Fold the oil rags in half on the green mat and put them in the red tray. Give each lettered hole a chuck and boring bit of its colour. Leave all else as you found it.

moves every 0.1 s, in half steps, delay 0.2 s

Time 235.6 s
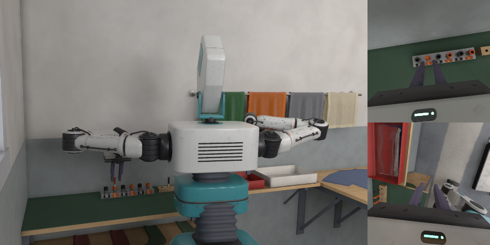C508 R578614657499599514542513410034e651555629 L417631671487593535594500535025e393565579

L552496516
L551498518
L553500518
L557502520
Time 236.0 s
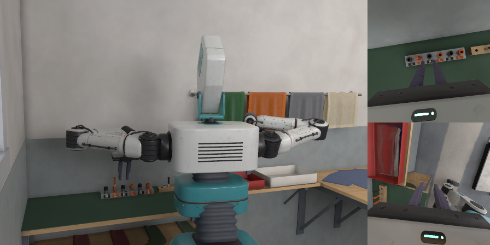C508 R578614657499599514542513410034e651555629 L425630672487593535594500535025e394563585

L562502524
L565502525
L570502525
L572500525e539490560
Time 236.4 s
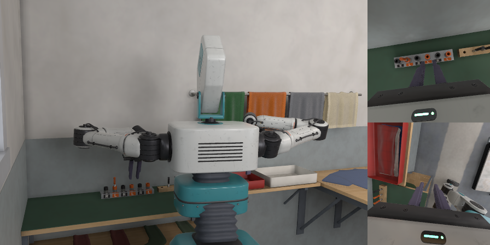C508 R578614657499599514542513410034e651555629 L440630678487593535594500535025e398563596

L572500525
L573500528
L571502527
L569502527
